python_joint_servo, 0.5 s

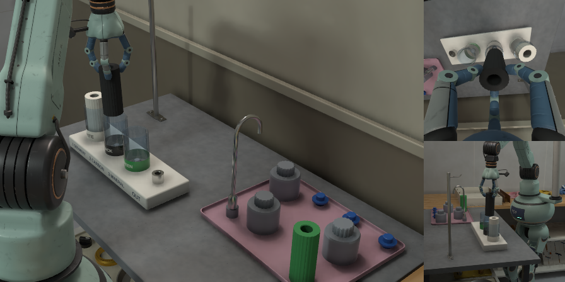R joints -26 32 75 -3 68 -4, 524 245 1094, 0 -2 -100, 86 51 -1, 44, tips 0 -31 146, 27 15 146, -25 15 146. Torso joints 313. Base. Camera -549 -625 1647, 77 41 -49, 48 -88 0
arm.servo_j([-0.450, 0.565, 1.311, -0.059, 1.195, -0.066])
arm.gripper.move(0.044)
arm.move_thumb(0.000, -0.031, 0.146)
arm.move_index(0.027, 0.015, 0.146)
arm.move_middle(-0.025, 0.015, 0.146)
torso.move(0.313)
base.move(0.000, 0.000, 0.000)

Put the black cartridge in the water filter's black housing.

arm.servo_j([-0.441, 0.648, 1.376, -0.057, 1.062, -0.068])
arm.gripper.move(0.030)
arm.move_thumb(0.000, -0.013, 0.140)
arm.move_index(0.006, 0.003, 0.137)
arm.move_middle(-0.003, 0.001, 0.136)
